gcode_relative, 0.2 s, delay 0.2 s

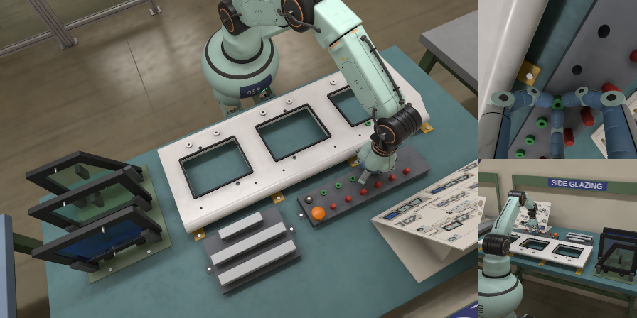R 595 102 28, 0 0 -100, 100 -3 0, 13, tips 0 -14 132, 13 7 132, -13 7 132. Base. Camera 809 -328 866, -46 11 -88, 43 90 -11

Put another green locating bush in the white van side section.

G91 G1 X-13.6 Y-17.4 Z21.7 A0.0 B0.0 C0.0 S0.0
